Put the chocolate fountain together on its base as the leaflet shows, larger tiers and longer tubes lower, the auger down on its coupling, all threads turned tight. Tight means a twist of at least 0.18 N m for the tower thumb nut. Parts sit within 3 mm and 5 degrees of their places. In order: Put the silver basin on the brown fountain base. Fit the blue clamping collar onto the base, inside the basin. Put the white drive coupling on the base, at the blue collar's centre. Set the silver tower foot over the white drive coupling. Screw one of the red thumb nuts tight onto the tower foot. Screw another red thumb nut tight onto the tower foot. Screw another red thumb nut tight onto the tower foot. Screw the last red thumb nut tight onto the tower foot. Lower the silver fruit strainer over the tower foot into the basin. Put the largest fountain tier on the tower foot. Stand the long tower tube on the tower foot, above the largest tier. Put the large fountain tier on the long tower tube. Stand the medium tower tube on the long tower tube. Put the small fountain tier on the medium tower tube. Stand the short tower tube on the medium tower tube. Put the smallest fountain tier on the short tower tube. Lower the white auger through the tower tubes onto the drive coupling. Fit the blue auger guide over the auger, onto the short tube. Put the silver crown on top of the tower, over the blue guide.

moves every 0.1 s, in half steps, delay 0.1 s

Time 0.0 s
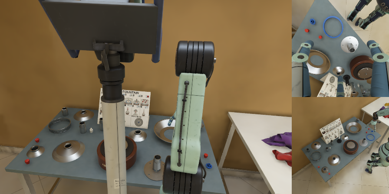C528 R552651441500600500401500484142t500418647i571541647m429541647e536535374

hold
Rt500498499i502501499m498501499
Rt500490495i509505495m491505495
Rt500481488i517510489m483510489
Rt500476483i521512484m479512484
Rt500482485i517510486m483510486
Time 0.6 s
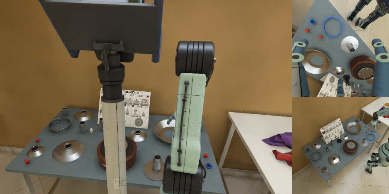C528 R552651441500600500401500484142t500404639i582547640m418547640e536535374

Rt500491491
hold
hold
Rt500501501i499500500m501500500
R499502504501498499500t500512510i489494508m511494508
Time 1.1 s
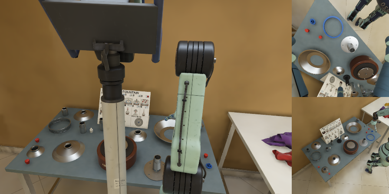C528 R552651441500600500401500484142t500392627i595555629m405555629e536535374

R496506507501496499500i488493508m512493508
R495510511501494496500t500513510i489493508m511493508
R493512516501492496500t500512508i491495507m509495507
R489518520503488494500t500511508i491494508m509494508
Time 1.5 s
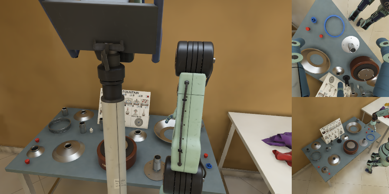C528 R552653443502600501402502481142t500405638i583548638m417548638e536535376

R486524526504484490500t500510506i491495507m509495507
R485526530503482489500t500509504i489494506m511494506
R485528533503482489500t500508502i488493503m512493503
R485530536505482489500t500506501i490494502m510494502
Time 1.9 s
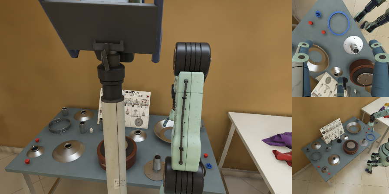C528 R549658448509600503405509469142t500418646i572541646m428541646e536537381

R484530534505480489500t500504500i489494500m511494500
R484528534503480489500t500504500i490494500m510494500
R484528534501482487500t500508500i490494500m510494500
R484528534503482486500t500510500i490494500m510494500
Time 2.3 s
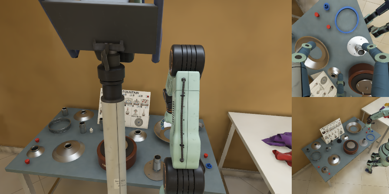C528 R546664456517598507412518456123t500425647i558533647m442533647e534540389

R484530534504480487500t500510500i490494500m510494500
R484530534501480487500t500509500i490494500m510494500
R484528534501482487500t500508500i490494500m510494500
R484530534501482487500t500509500i490494500m510494500
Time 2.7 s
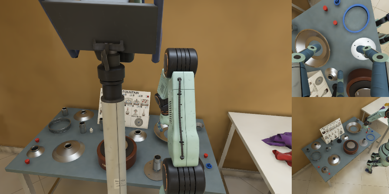C528 R542671464525596511421527444096t500438647i546526647m454526647e531545398

R484530534501482487500t500509500i490494500m510494500
R484530534500482486500t500510500i489494500m511494500
R485528533500482486500t500509500i489494500m511494500
R485528533500482486500t500511500i489494500m511494500
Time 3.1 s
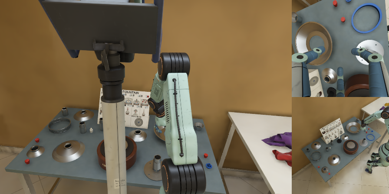C528 R539677471533593515433534434070t500449647i534519647m466519647e527551406

R484528534500482486500t500512500i489494500m511494500
R485530536498482484500t500512500i494497500m506497500
R484530534498482484500t500512500i495497500m505497500
R485530533497484486500t500513500i497498500m503498500
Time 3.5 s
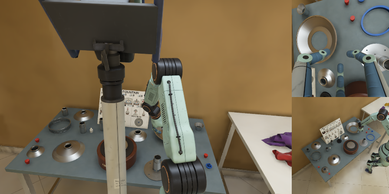C528 R536684479541589518447540425044t500464647i523513647m477513647e523558414

R484530534497484486500t500507500i498499500m502499500
R484530534498484484500t500507498i489494496m511494496
R484530534498484484500t500504500i499499500m501499500
R485530533496482485500t500506498i493496497m507496497
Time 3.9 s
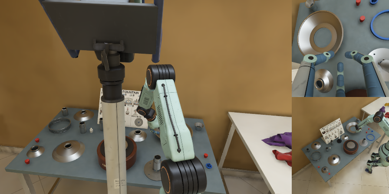C528 R532690486548585522461543419027t500475646i517510645m483510645e518567421

R485530533496482485500t500502501i504502502m496502502
R484530534496484485500
R484530534496484485500t500499501
R484530534496484485500i502501500m498501500
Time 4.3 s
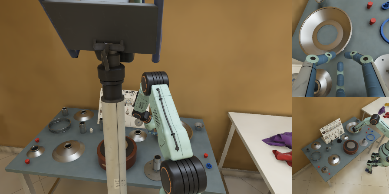C528 R529696494555580525476543413028t500477647i518511647m482511647e513577427

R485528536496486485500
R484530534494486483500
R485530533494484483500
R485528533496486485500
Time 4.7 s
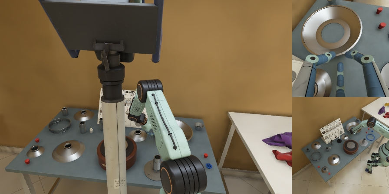C528 R526703501562574528491541409029t500477647i519511646m481511646e508588431

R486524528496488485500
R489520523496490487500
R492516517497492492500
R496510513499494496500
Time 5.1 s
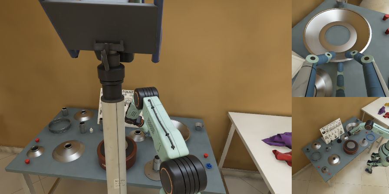C528 R523707507566568530503538408030t500477647i520511646m480511646e505599434

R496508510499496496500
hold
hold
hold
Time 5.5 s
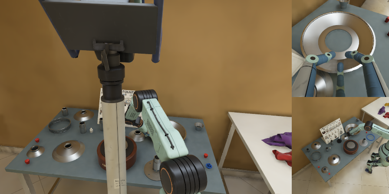C528 R522709509567567531506537407029t500477647i520511646m481511646e504603435

hold
R499490499
R494478494500498500500
R480476478500490500500
R463482461500482500500
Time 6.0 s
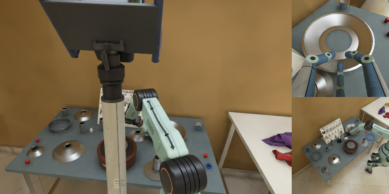C528 R522706508567567532507537407029t500477647i520511646m481511646e503598433

R453500451500478500500
R458516454500478500500
R478524473500486500500
R496524493500496500500
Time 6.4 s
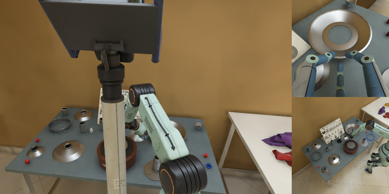C528 R513706499562567542521537410029t500477647i520511646m481511646e499593430

R503518500
hold
hold
hold
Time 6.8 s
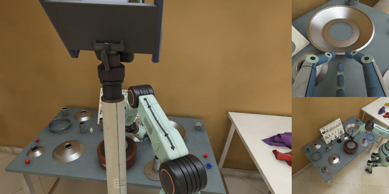C528 R513709498561567543522537410029t500477647i520511646m481511646e498595430

R506504503
R510510507
R513516510
R516520510
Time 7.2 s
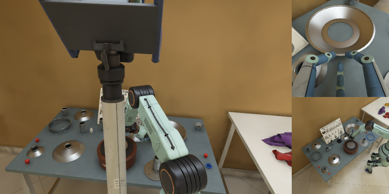C528 R514711499561567543522537410029t500477647i520511646m481511646e499596431

R519522510
R519522512t500505500i496498500m504498500
R517522514
R517522511t500505500i496498500
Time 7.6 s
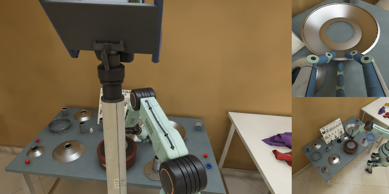C528 R518715502561567543522537410026t500479647i518510646m482510646e501600433

R516520510t500502500i498499500
R513518510t500505498i494496497m506496497
R511516508t500502500i498499500m502499500
R511514508500500500500t500505498i494496497m506497497
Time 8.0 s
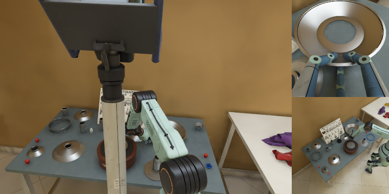C528 R521720504561567543522537410015t500485646i513508645m487508645e503604435

R510512507t500502501i499499502m501500502
R509510506t500503501i498499502m501499502
R507508504t500502501i499500502m501499502
R507508504t500504500i496498500m504498500
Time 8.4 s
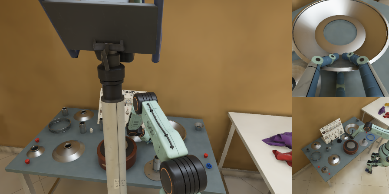C528 R523722506561567542522537410010t500488647i511506647m488507647e504607436

Rt500505500i495497500m505497500
Rt500505500i495497500m501500500
Rt500505500i499500500
Rt500507496i490495494m511494494
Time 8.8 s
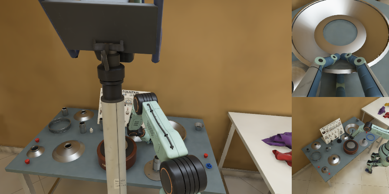C528 R524723506561567543522537410004t500491648i508504648m489506648e504608436

Rt500516489i479488484m523487484
Rt500522485i473484477m530483477
Rt500522485
R499492499503500497500t500521486i474486478
R497484500506500491500t500522485i473485477m529483476
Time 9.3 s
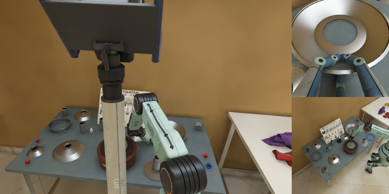C528 R524723506561567543522537410000t500493646i505502645m491505646e504608436

R497472500508500486500t500524483i471484474m531482473
R497466500512500481500
R496468499513500484500
R496476499508500489500
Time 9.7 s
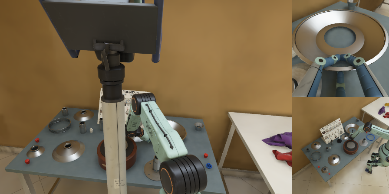C528 R524718506567558547526541412000t500494645i505502645m490506647e502608435

R499484499506500491500t500523484
R501492499506500491500
hold
hold
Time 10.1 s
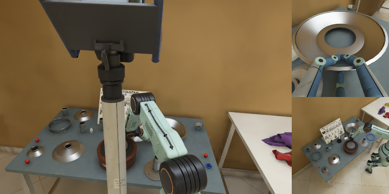C528 R524716506569555548527542413000t500494645i505502645m490506647e501607435

hold
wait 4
R499482499
R496468496
R483448486504500493500
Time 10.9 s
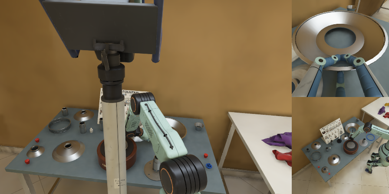C528 R524715506569555548527542413000t500494645i505502645m490506647e501606435

R469434475
R449430461504500493500
R434436447
R427442443
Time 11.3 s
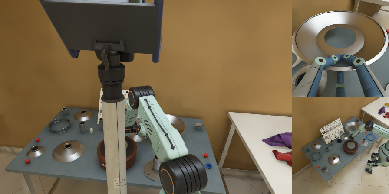C528 R517702501569554548528542414000t500494645i504503645m490506647e498595430

R421444443504502493500
R421450443
R420456442504500493500
R416460440
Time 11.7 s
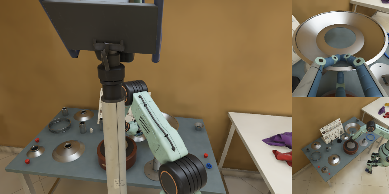C528 R501691489570553548528542414000t500494645i504503645m490507647e490586421

R413466440
R411474439504502493500
R411482439
R411490442
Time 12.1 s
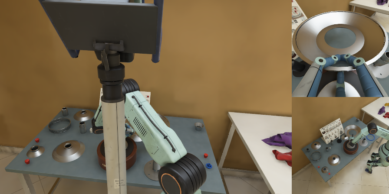C528 R483684476570552549528543414000t500494645i504503645m490507647e480582412

R410496440504500493500
R409502439
R409508439
R414514442
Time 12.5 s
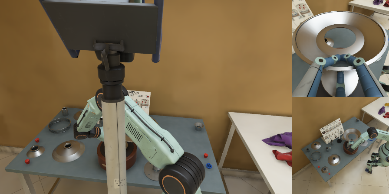C528 R463683463570551549529543414000t500494645i504503645m490507647e470586403

R414520442
R421520446504500493500
R430520452
R453518468
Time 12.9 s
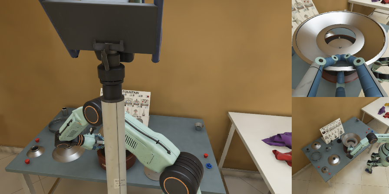C528 R445687450571550549529543414000t500494645i504503645m489507647e459596395

R474514481
R491506492
hold
hold
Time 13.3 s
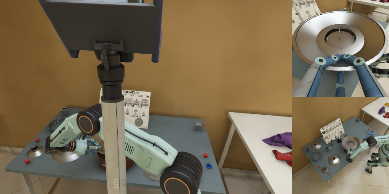C528 R438691445571550549529543414000t500494645i504503645m489507647e455602392

R500496500506500494500m533480472
hold
hold
hold
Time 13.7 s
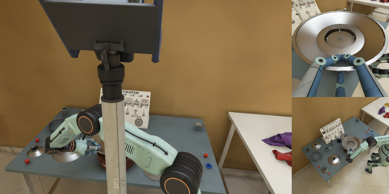C528 R438691445571550550529543415000t500494645i504503645m489506647e455602392

R500494497
R500492497
R500496497
R499502499
R499506499
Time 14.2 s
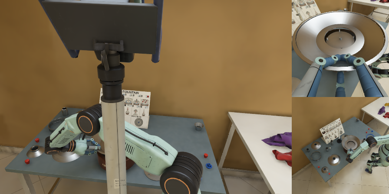C528 R438690445571550550529543415000t500494645i504503645m489506647e455602392

R501506499
R501504499
hold
hold
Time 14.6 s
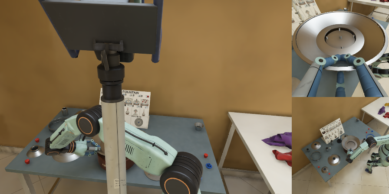C528 R438692445571550550529543415000t500494645i504503645m489506647e455604392

hold
R501498499
R500502497503500497500
R500504497
R500506497
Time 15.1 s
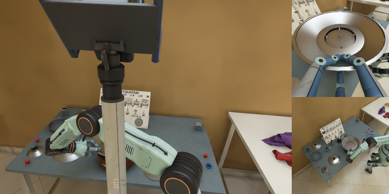C528 R438693445571550549529543415000t500494645i504503645m489507647e455604392

R501508499
R500508500
R500506500
R501506499
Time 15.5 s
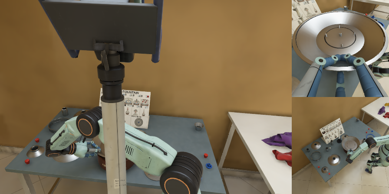C528 R438695445571550549529543415000t500494645i504503645m490506647e455605392

R500508497
R499508499
R499506499
R500506497
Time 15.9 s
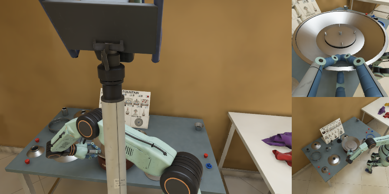C528 R438698445571550549529543415000t500494645i504503645m490506647e454607392

R500508497
R499498499
R499496499m533481473
hold
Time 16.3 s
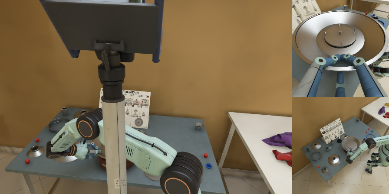C528 R438698445571550549529543415000t500494645i504502645m490506646e454607392

hold
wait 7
R500500500500500500500t500520486i475486478m530482476
Rt500505494i490495491m516491489
Rt500488500i509506500m497501498
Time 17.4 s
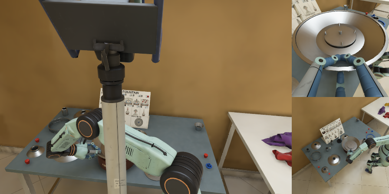C528 R438698445570552549528543414000t500494645i505503645m490506647e454607392

Rt500482501i516511502m491505500
Rt500482502i517512503m490506501
Ri513509502m491505501
Rt500498501i504502501m497502501
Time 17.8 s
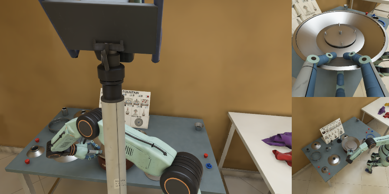C528 R438698445571551549529543414026t500478646i517511646m483510646e454607392

Rt500502500i500499500
Rt500503500i498498500
hold
R499498499
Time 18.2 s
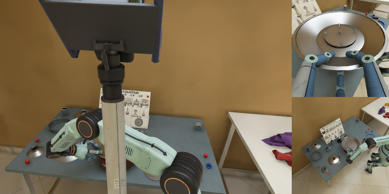C528 R438698445571550549529543415032t500476646i521512647m480512647e454607392

R497496497i499499500
R496494496
R494492494
R494492494
